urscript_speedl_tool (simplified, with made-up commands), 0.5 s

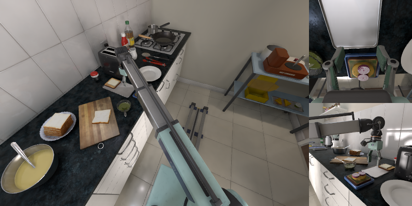R -195 585 667, 1 100 0, 45 0 89, 65. Base. Camera 669, 0 78 62, 100 0 0

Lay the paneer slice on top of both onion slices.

speedl(in_tool([0.238, -0.012, 0.003, 0.01, 0.00, -0.04]), a=5)
rq_move(82)
set_base([0.000, 0.000, 0.000])
